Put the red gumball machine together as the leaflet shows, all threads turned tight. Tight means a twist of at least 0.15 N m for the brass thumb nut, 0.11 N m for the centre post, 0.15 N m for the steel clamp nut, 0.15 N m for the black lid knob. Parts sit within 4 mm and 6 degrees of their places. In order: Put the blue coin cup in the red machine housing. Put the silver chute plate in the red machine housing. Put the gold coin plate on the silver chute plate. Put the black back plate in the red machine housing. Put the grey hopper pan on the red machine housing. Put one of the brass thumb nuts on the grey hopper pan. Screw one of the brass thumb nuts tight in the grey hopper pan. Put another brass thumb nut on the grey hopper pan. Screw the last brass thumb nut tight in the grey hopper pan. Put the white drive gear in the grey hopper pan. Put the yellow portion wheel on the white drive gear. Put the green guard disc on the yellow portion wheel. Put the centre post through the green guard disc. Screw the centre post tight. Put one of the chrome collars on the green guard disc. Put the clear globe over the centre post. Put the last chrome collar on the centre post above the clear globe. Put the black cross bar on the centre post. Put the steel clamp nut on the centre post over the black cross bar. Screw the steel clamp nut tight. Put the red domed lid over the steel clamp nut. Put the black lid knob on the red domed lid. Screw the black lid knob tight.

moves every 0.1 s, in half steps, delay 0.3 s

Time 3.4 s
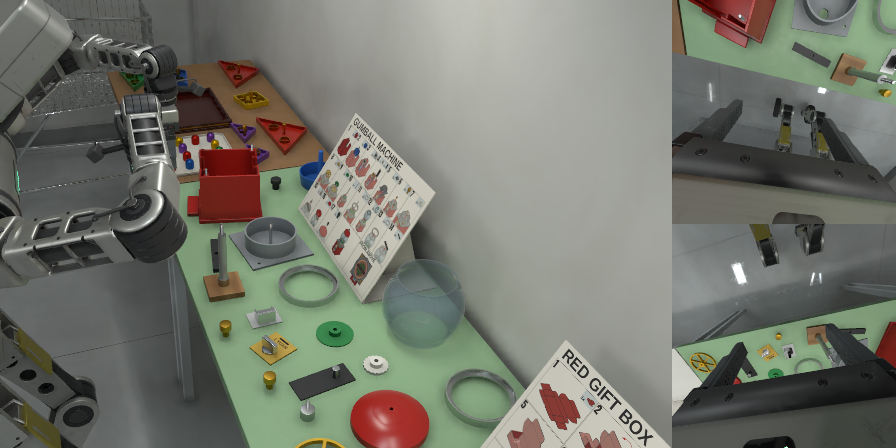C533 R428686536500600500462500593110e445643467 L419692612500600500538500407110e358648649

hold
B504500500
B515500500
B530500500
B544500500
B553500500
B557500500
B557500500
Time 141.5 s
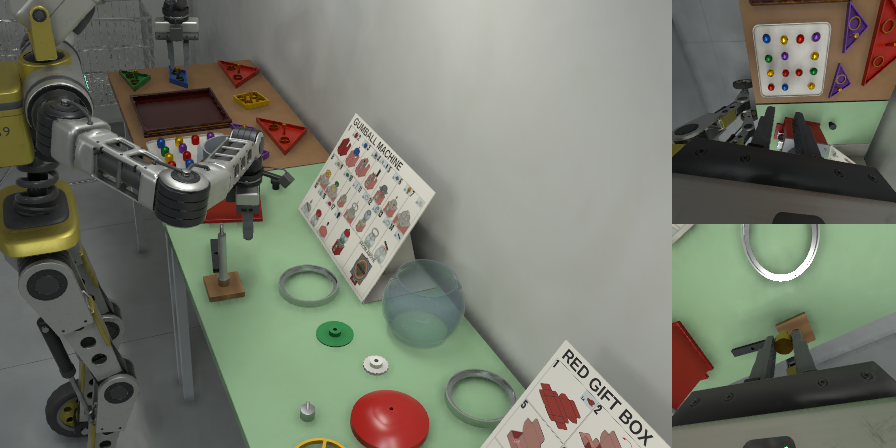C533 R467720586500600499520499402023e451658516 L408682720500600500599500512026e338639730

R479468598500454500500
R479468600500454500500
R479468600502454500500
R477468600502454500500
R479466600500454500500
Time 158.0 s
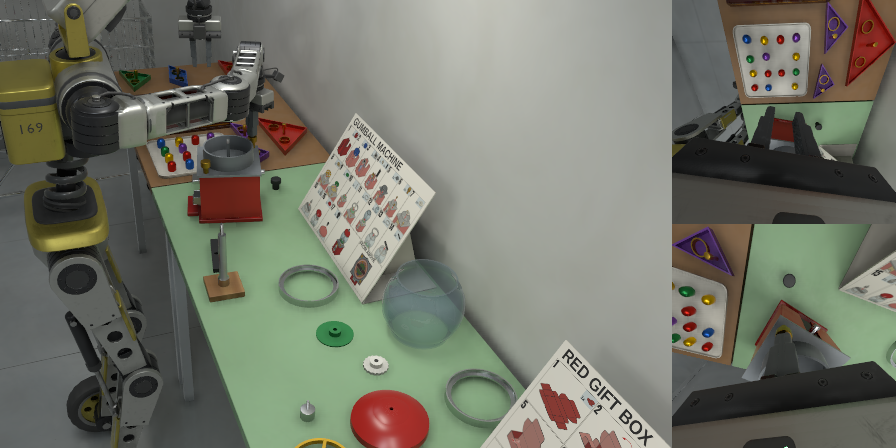C533 R461711681501600500592499460000e456654609 L422682726500600500599500512026e352639736

R500500500500384500500
R500500500498384500500
R500500500498382500500
R500502500500382500500
R500502500500382500500
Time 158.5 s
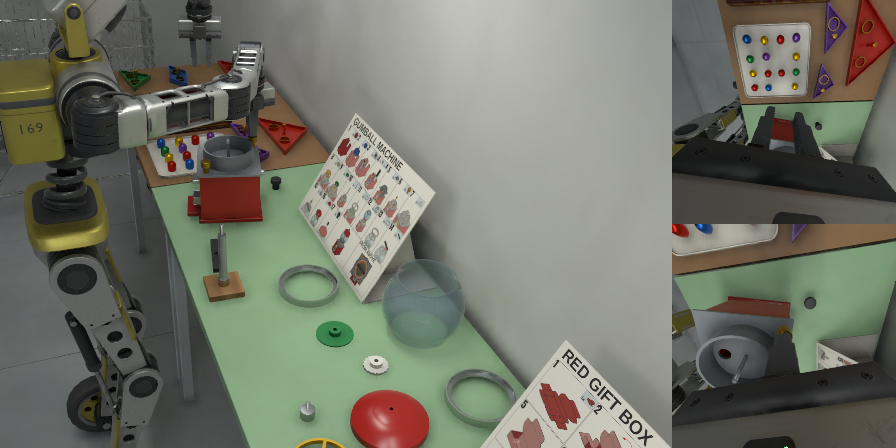C533 R461711681501600501577499564000e456654609 L422682726500600500599500512026e352639736

R500500500498382500500
R500498500498382500500
R500500500500384500500
R500500500500384500500
R500502500500382500500
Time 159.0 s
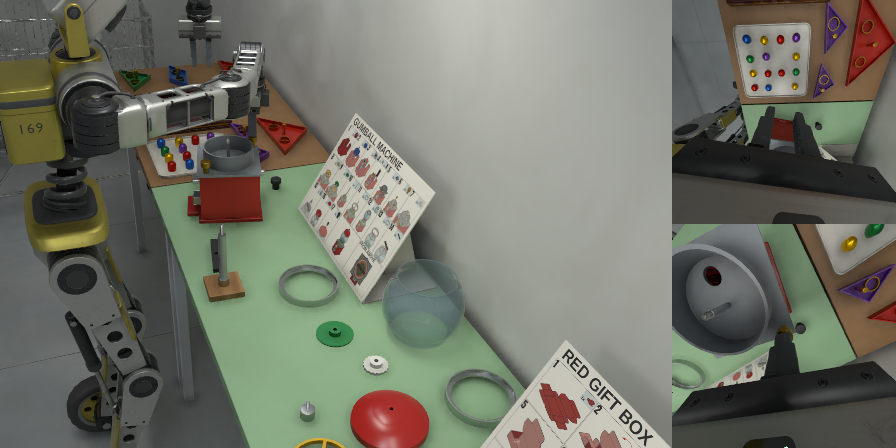C533 R461711681500600500476500597000e456653610 L422682726500600500599500512026e352639736

R498504500498390500500
R500508500498432500500
R500508500500484500500
R500506500502546500500
R500506500500594500500e500512498
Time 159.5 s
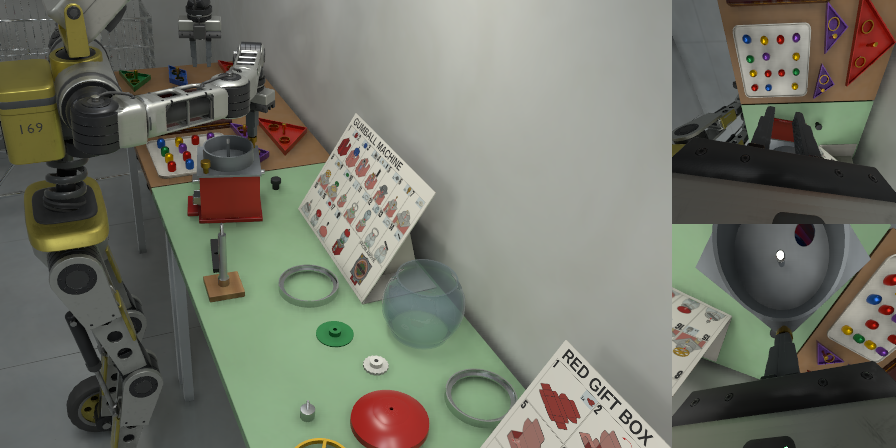C533 R461711681500600500404500529000e456653610 L422682726500600500599500512026e352639736

R502506500500616500500
R500506500500620500500
R502506500500620500500
R502506500500620500500
R502506500502620500500
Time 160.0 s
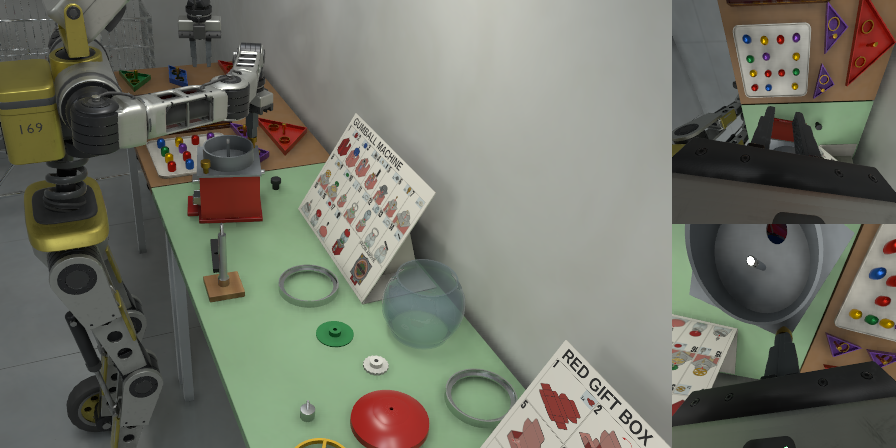C533 R461712682500600500440500580000e456654610 L422682726500600500599500512026e352639736

R502506500502620500500
R502506498500622500500
R500506500500622500500
R500506500500620500500
R500506500500620500500
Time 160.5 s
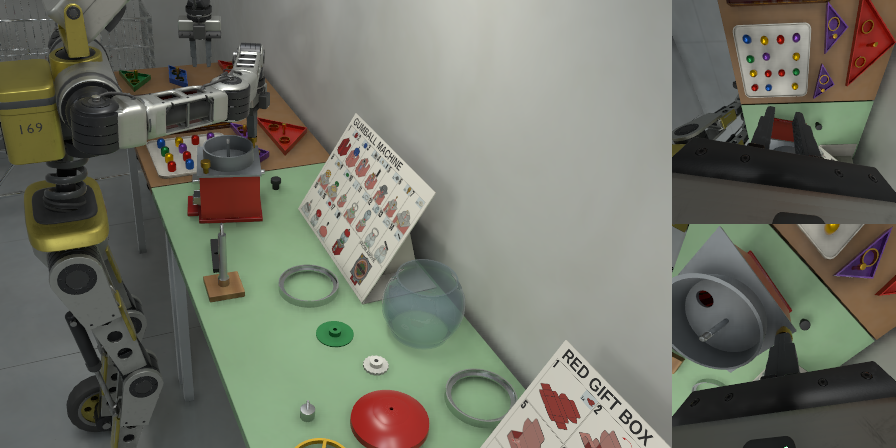C533 R461712682500600501545499589000e456655609 L422682726500600500599500512026e352639736

R500506500500620500500
R500506500502620498500
R500506500502620498500
R502506500500620500500
R502506500500620502500e498512500
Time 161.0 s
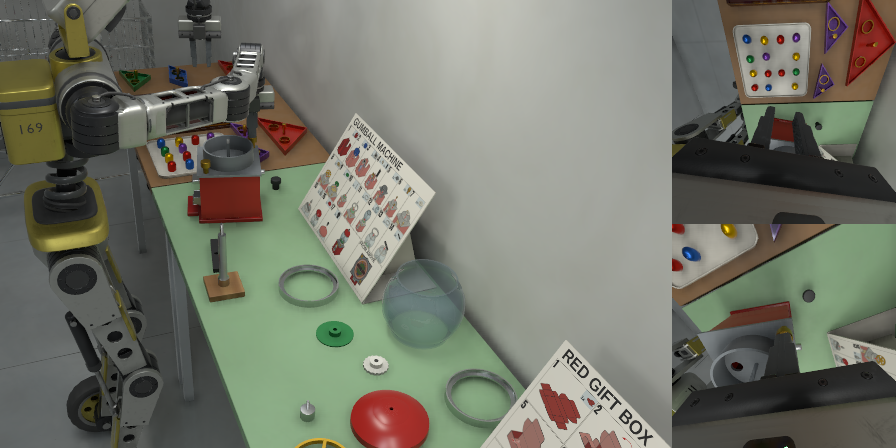C533 R461712681501600500600499499000e456655609 L422682726500600500599500512026e352639736

R500506500500620500500
R502506500500620498500
R502506500500620500500
R502506500502622500500
R502506498500622500500
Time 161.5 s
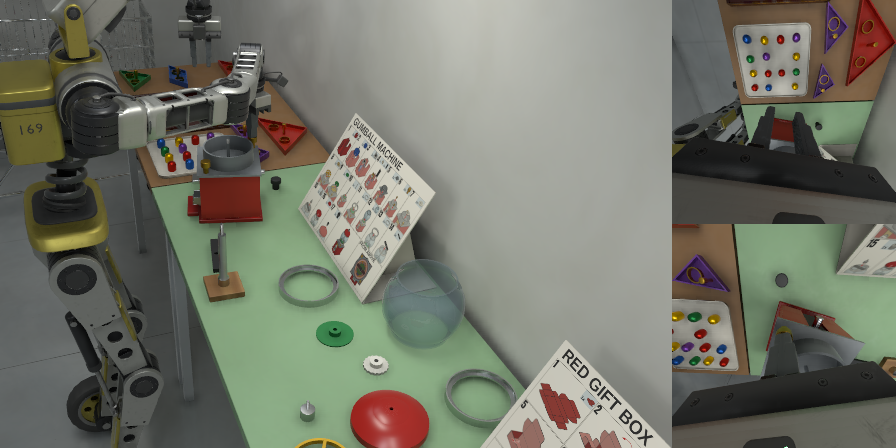C533 R461712682501600500544499410000e455656610 L422682726500600500599500512026e352639736

R502506498500620500500
R500506500500620500500
R502506500500620500500
R502506500500612500500
R502506500500572498500
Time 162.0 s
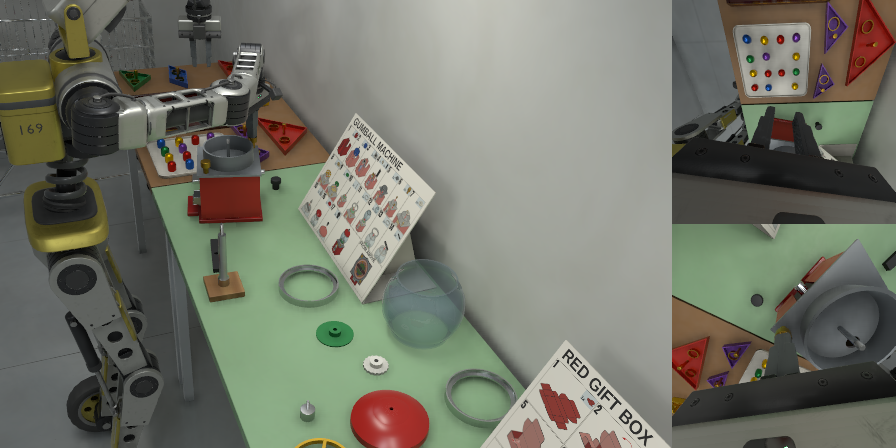C533 R461712681500600500439500421000e456657610 L422682726500600500599500512026e352639736

hold
R502506500500506500500
hold
R502504500
R502500500
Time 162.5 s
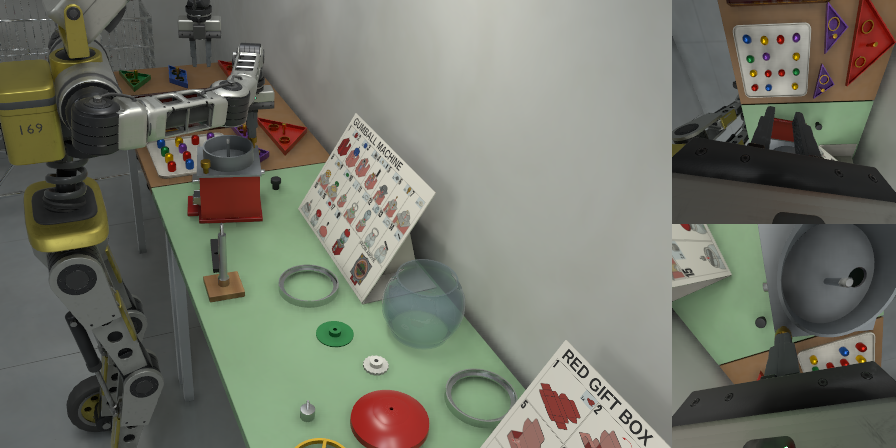C533 R461712682500600500404500474000e455658610 L422682726500600500599500512026e352639736

R502494500500494500500
R502494500500452500500
R500496500498408500500
R500498500498388500500
R500500500500384500500
R500502500500382500500
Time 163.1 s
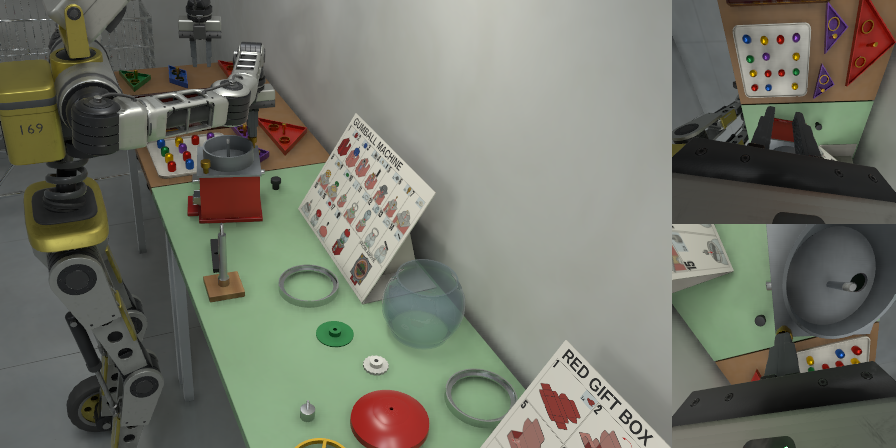C533 R461711681500600500413500451000e455657610 L422682726500600500599500512026e352639736

R500500500500382500500
R500500500500382500500
R500500500500382500500
R500500500500382500500
R500500500500384500500
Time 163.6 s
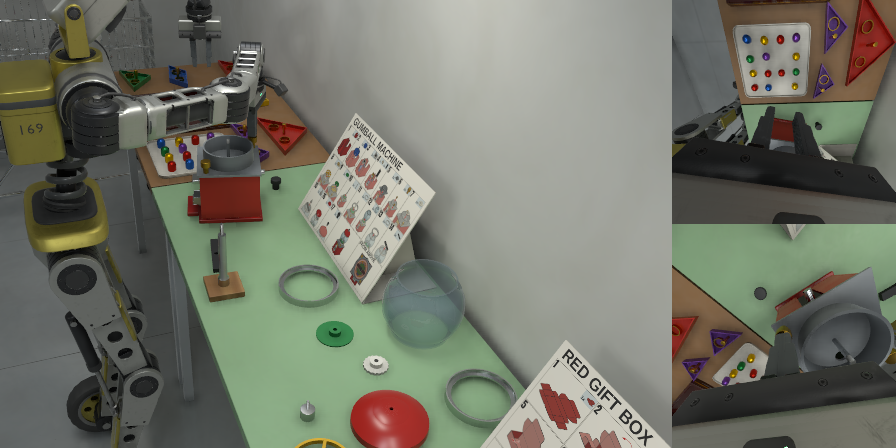C533 R461711681500600500505500400000e456656610 L422682726500600500599500512026e352639736

R500500500498384500500
R500500500498382500500
R500500500500382500500
R500500500500382500500
R500500500500382500500
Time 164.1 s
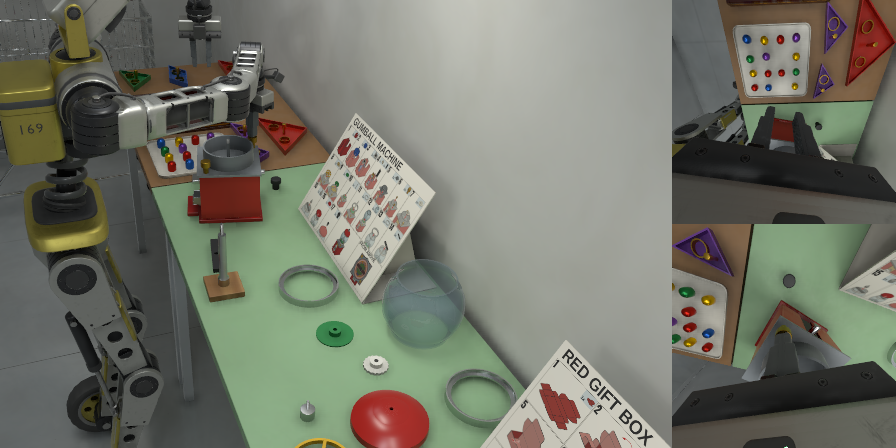C533 R461711681501600499592499460000e456655610 L422682726500600500599500512026e352639736

R498500500500382500500
R500500500498382500500
R500500500498384500500
R500500500498384500500
R500500500500382500500
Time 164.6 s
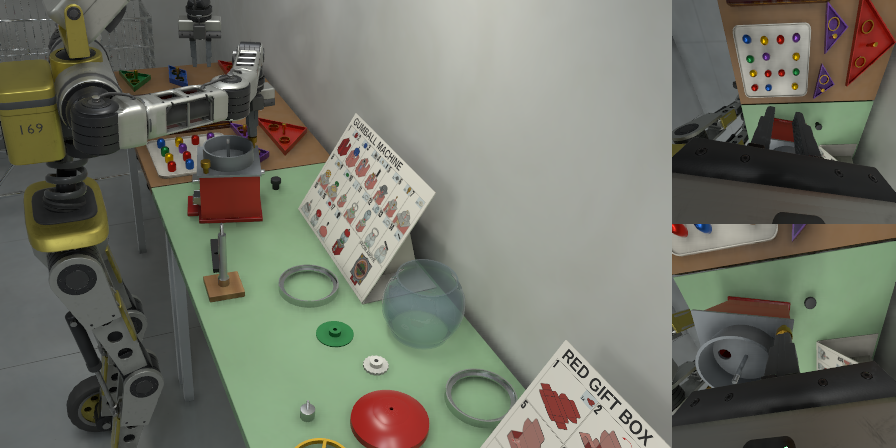C533 R461711681501600500576499565000e456654609 L422682726500600500599500512026e352639736

R500500500500382500500
R500500500498382500500
R500500500498382500500
R500500500498382500500
R500502500498384500500
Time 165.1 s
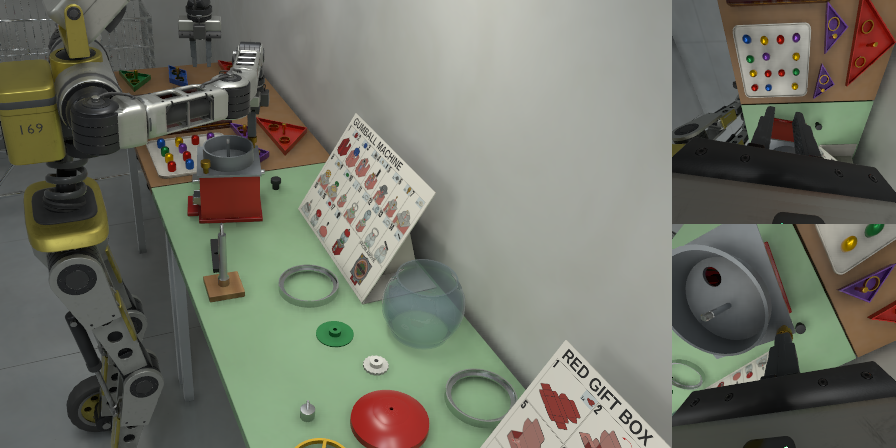C533 R461711681501600500476500597000e456653609 L422682726500600500599500512026e352639736

R500504500500392500500
R500506500500432500500
R502508500500484500500
R500506500500544500500e498512502
R500506500500594500500
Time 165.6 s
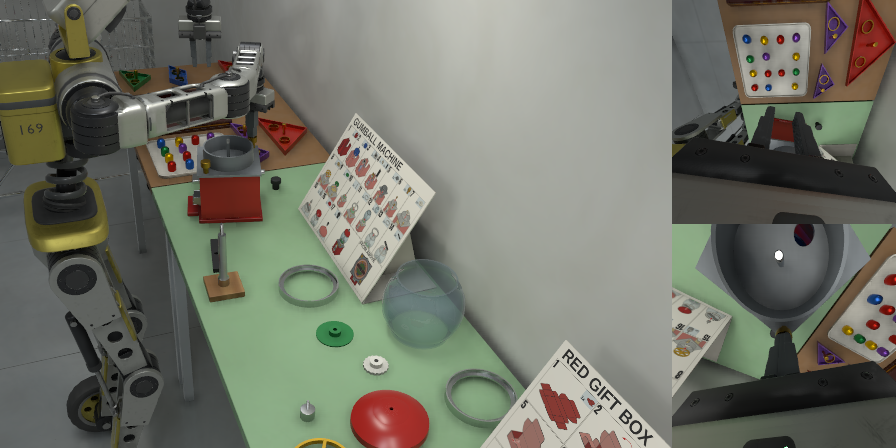C533 R461712681501600500404501529000e456653609 L422682726500600500599500512026e352639736

R500506500500616500500
R500506500500620500500
R500506500502620500500
R500506500502620500500
R502506500500620500500
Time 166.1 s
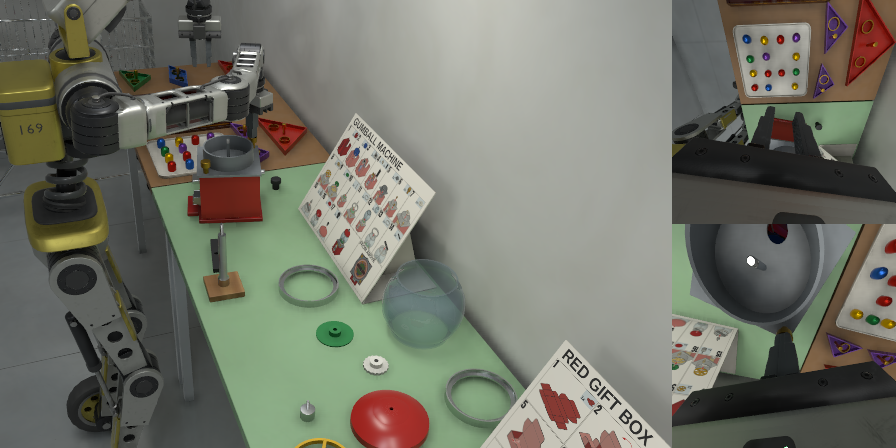C533 R461712681501600500440501580000e456655610 L422682726500600500599500512026e352639736

R502506500500620500500
R502506500502620500500
R502506500502620500500
R502506500500622500500
R502506500500622500500
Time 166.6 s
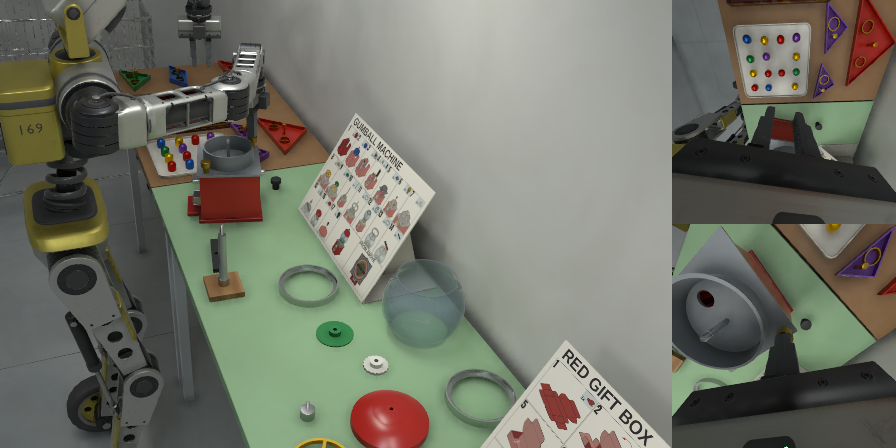C533 R461712681500600500545500589000e456655609 L422682726500600500599500512026e352639736

R502506500500620498500
R502506500500620498500
R502506500500620500500
R502506500500620500500e498510500
R502506498500620500500
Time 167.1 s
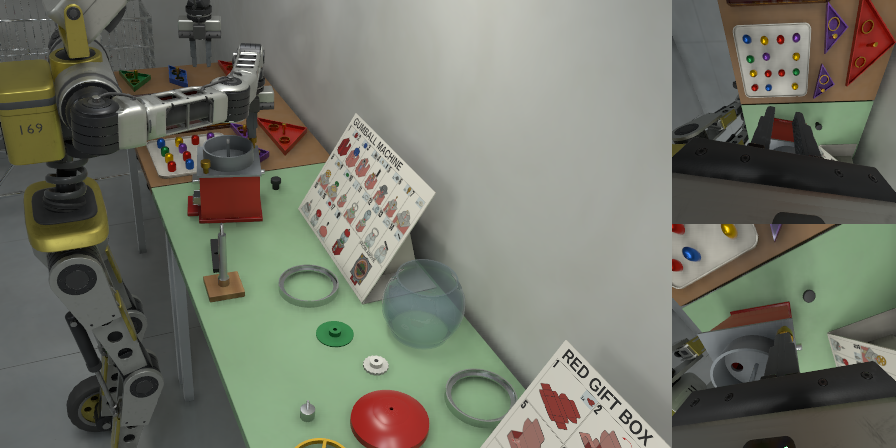C533 R460712682501600500600499499000e456655610 L422682726500600500599500512026e352639736

R502506498500620498500
R502506498500620498500
R502506500500622500500
R502506500500622500500
R502506500500620500500
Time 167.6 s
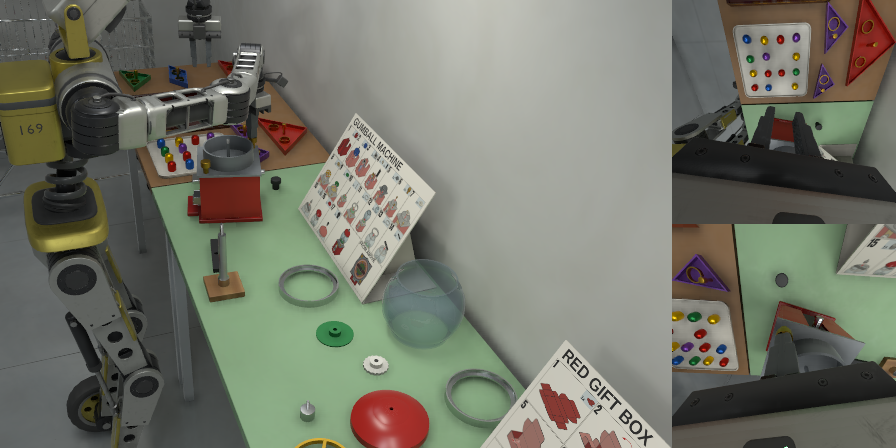C533 R461712682501600500544499410000e456656610 L422682726500600500599500512026e352639736

R502506500500620500500
R502506498500620500500e500514498
R502506498500620498500
R500506498500612500500
R500506500500572500500
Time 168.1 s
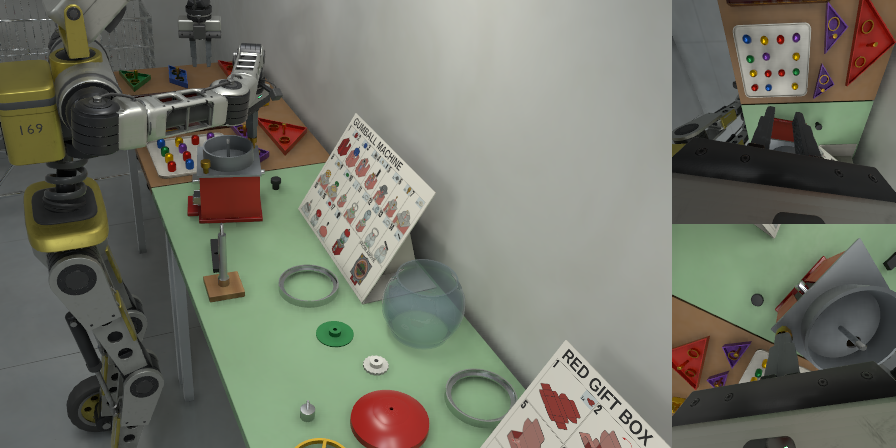C533 R461712682500600500438500421000e455658610 L422682726500600500599500512026e352639736

hold
hold
hold
R500500500
R500494500500494500500
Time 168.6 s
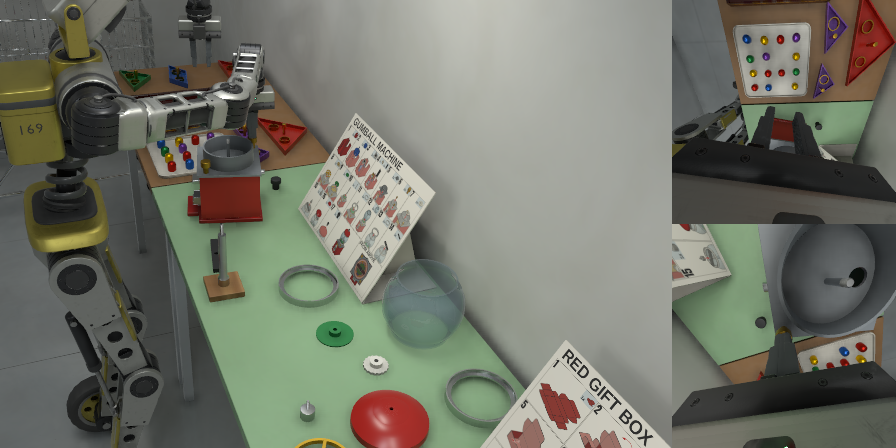C533 R461712681500600500404500474000e455659610 L422682726500600500599500512026e352639736

R502494500500454500500
R502496500500408500500
R500500500498386500500
R500500500498382500500
R500500500500384500500
R500500500500384500500
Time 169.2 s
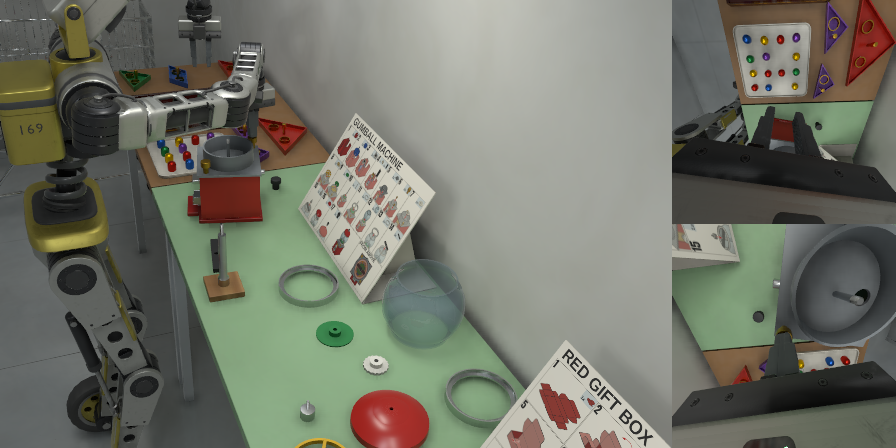C533 R461711681500600500425500433000e455657610 L422682726500600500599500512026e352639736

R500500500500382500500
R500500500500382500500
R500500500500382500500
R500500500500382500500
R500500500500382500500
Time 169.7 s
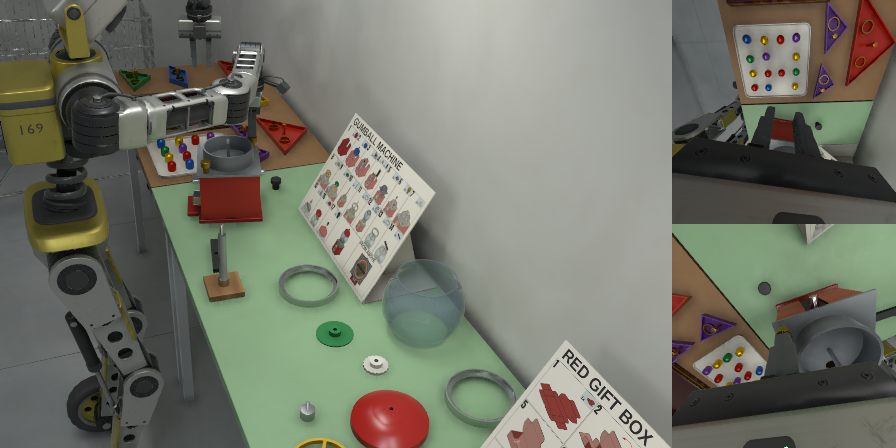C533 R461711681501600500527500404000e456656609 L422682726500600500599500512026e352639736

R500500500500382500500
R500500500500384500500
R500500500500384500500
R500500500500382500500
R500500500500382500500
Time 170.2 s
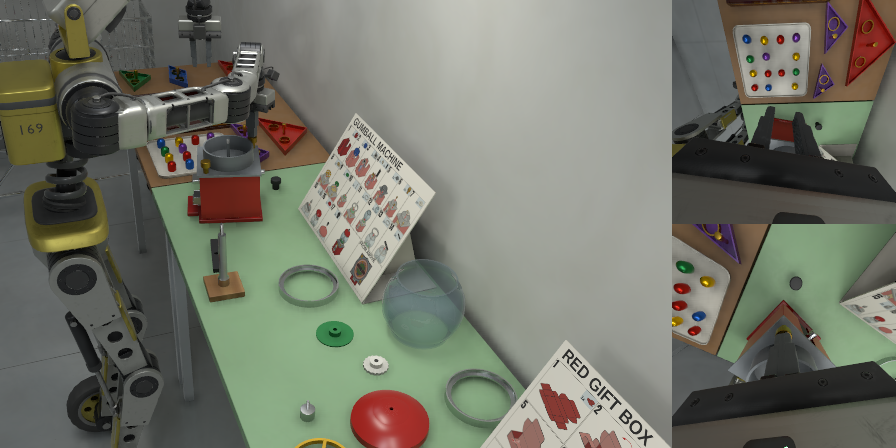C533 R461711681500600500598500481000e456655609 L422682726500600500599500512026e352639736

R500500500500382500500
R500500500500382500500
R500500500500382498500
R500500500498384498500
R500500500498384500500
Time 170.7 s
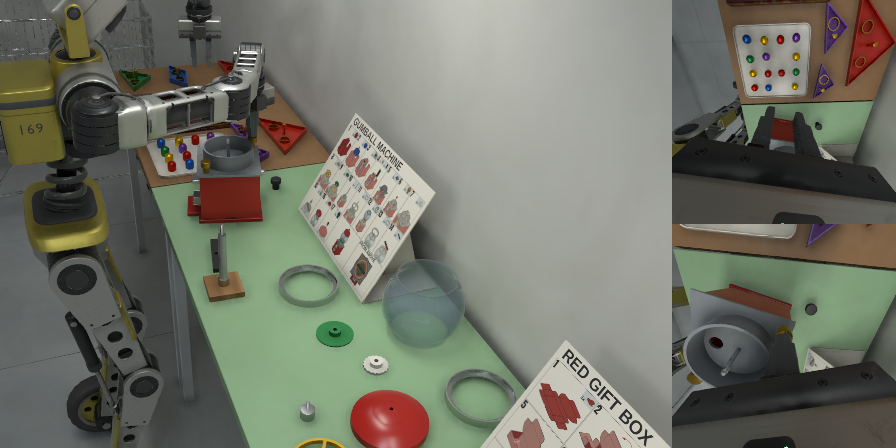C533 R461711681500600501560500580000e456654609 L422682726500600500599500512026e352639736

R500500500498382500500
R500500500500382500500
R498500500500382500500
R500502500500382500500
R500504500498390500500
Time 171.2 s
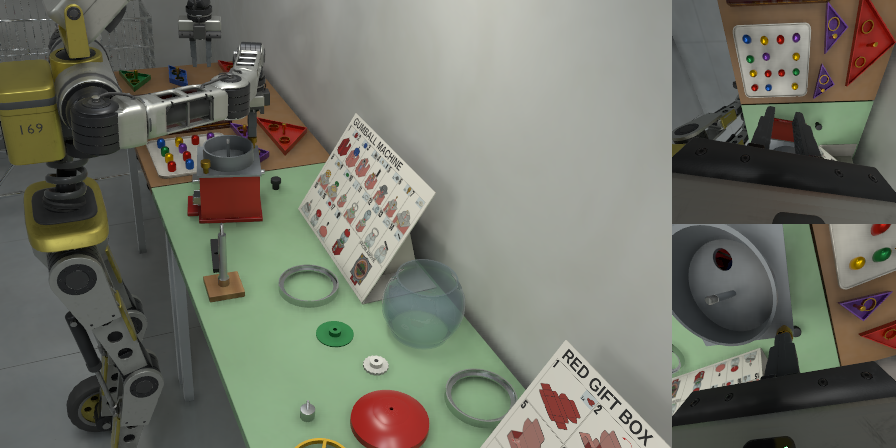C533 R461711681500600500455500590000e456654609 L422682726500600500599500512026e352639736

R500508500498432500500
R500508500500484500500
R500506500500546500500
R500506500500594500500
R500506500500616500500e500512498
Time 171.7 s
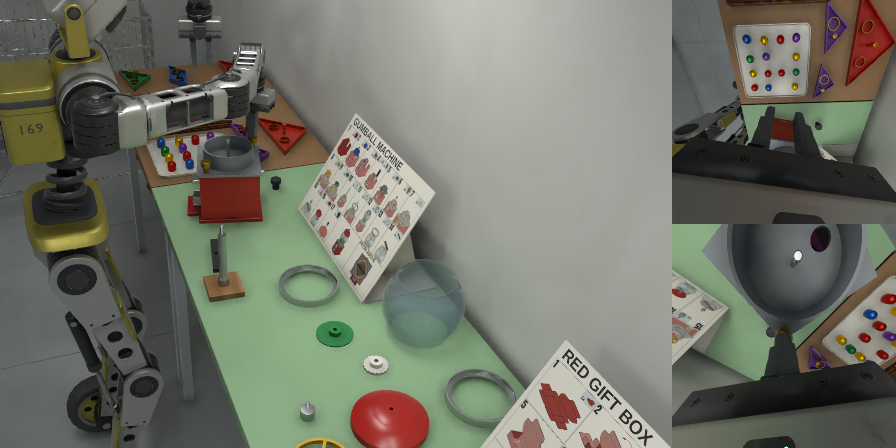C533 R461712681500600500403500525000e456654610 L422682726500600500599500512026e352639736

R502506500500620500500
R502506500500620500500
R502506500500620500500
R502506500500622500500
R500506498500622500500
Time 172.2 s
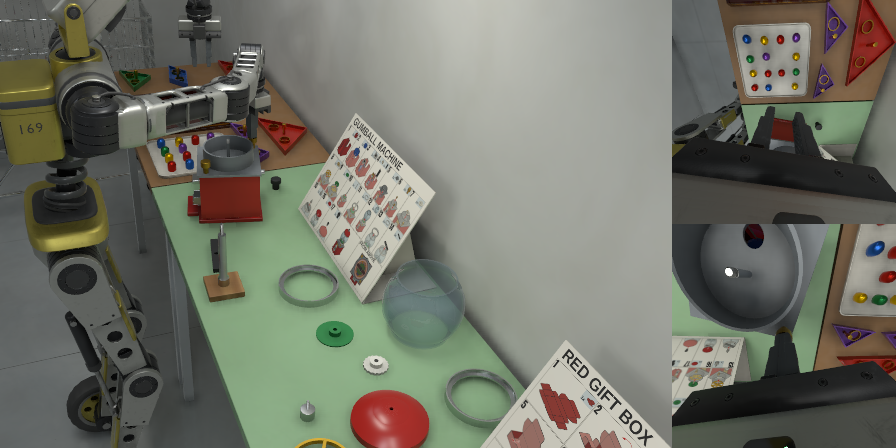C533 R461712682500600500459500591000e456655610 L422682726500600500599500512026e352639736

R500506498500620500500
R500506498500620500500
R500506498500620500500
R500506498500620500500
R500506498500620500500
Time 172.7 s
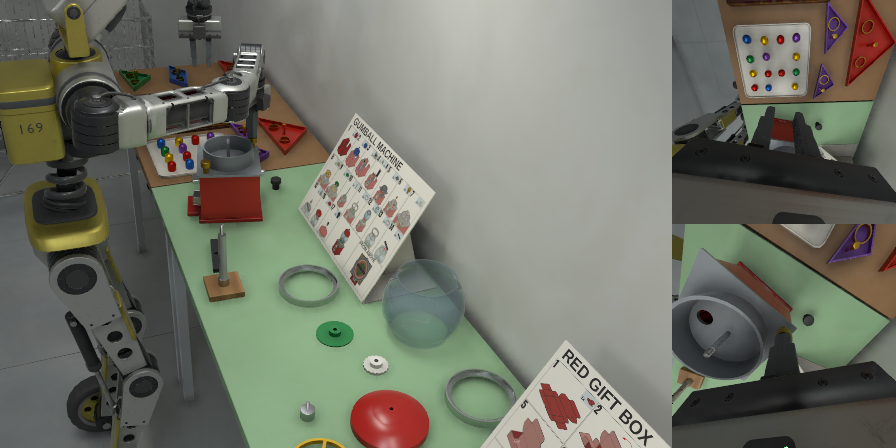C533 R461712682500600500564500577000e456655610 L422682726500600500599500512026e352639736

R500506498500620500500
R500506498500620500500
R500506498500620500500
R498506500500620500500
R498506500500620500500e498514498
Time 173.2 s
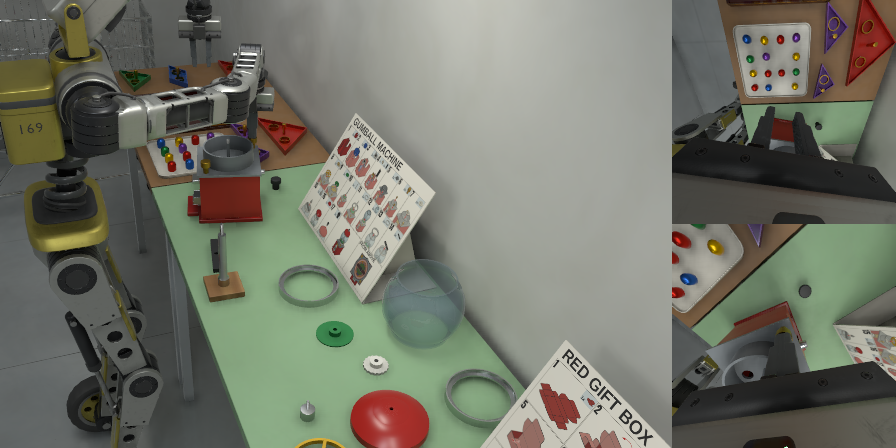C533 R461712682501600500597499477000e456656609 L422682726500600500599500512026e352639736

R498506500502620500500
R500506500502620500500
R500506500500620500500
R500506500500620500500
R500506500500622500500
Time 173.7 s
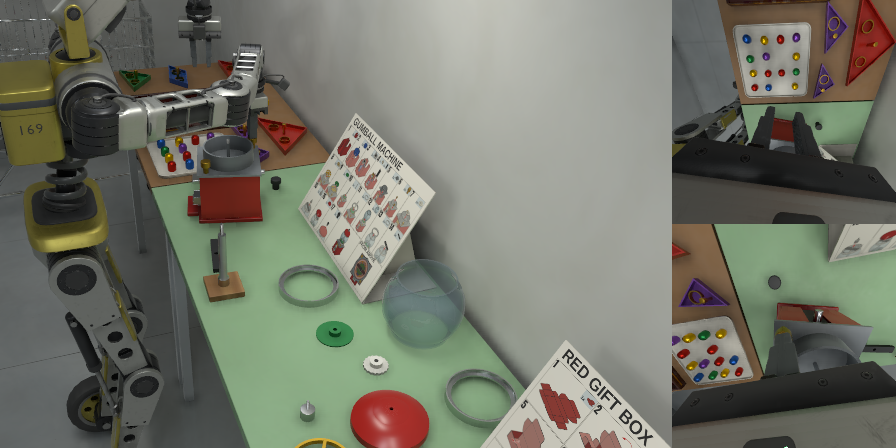C533 R461712681501600500522500403000e456658609 L422682726500600500599500512026e352639736

R500506500500622500500
R500506500500620500500
R500506500502612500500
R500506500500570500500
R502506500500526500500
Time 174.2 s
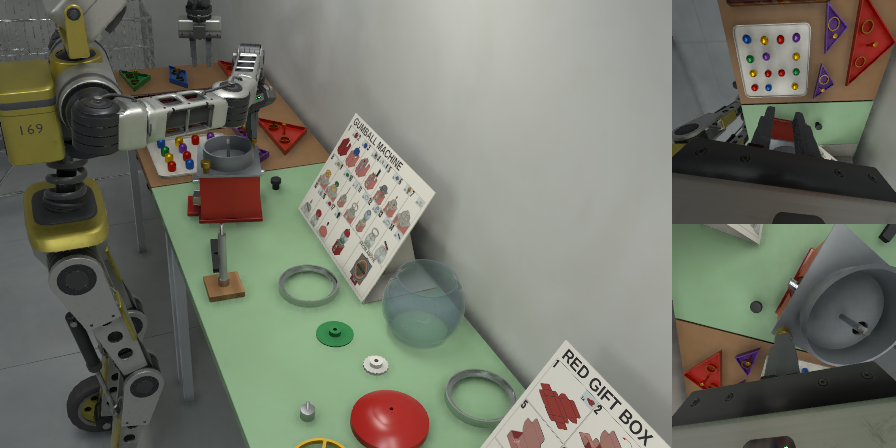C533 R461712681501600499422500437000e455658610 L422682726500600500599500512026e352639736

hold
hold
R502500500
R502494500500494500500
R500494500500454500500
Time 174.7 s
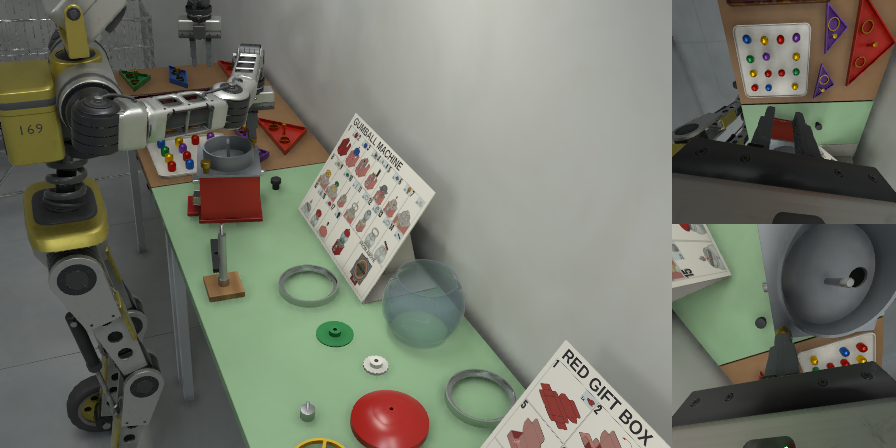C533 R461712681501600500404501474000e455659610 L422682726500600500599500512026e352639736

R500496500498408500500
R500500500498386500500
R500500500500382500500
R500500500500384500500
R500500500500384500500
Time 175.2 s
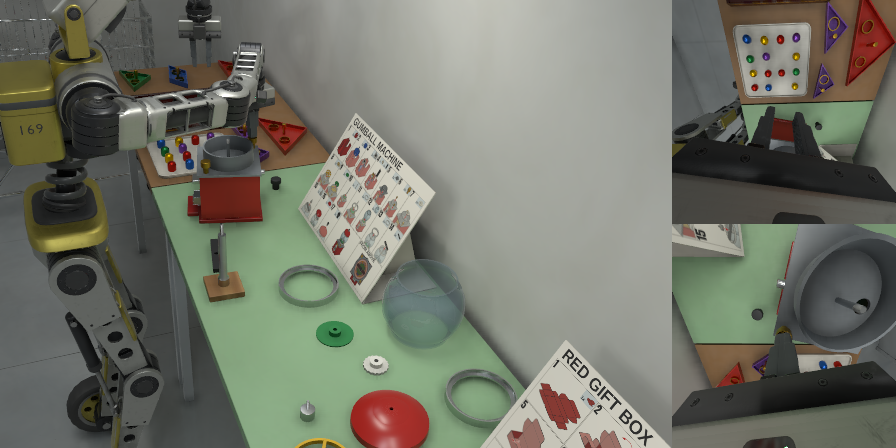C533 R461712681500600499433500425000e455658610 L422682726500600500599500512026e352639736

R500500500498382500500
R500500500498382500500
R500500500500382500500
R500500500500382500500
R500500500500382500500
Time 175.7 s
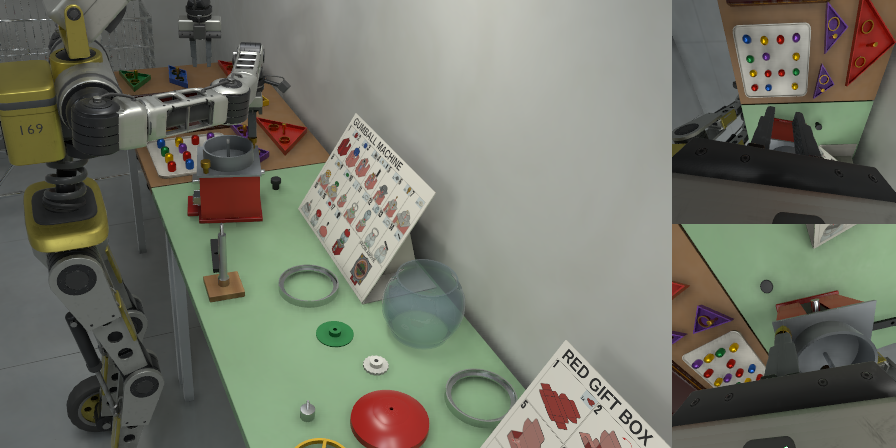C533 R461711681501600499537499407000e455656610 L422682726500600500599500512026e352639736

R500500500498382500500
R500500500498384500500
R500500500500384500500
R500500500500382500500
R500500500498382500500
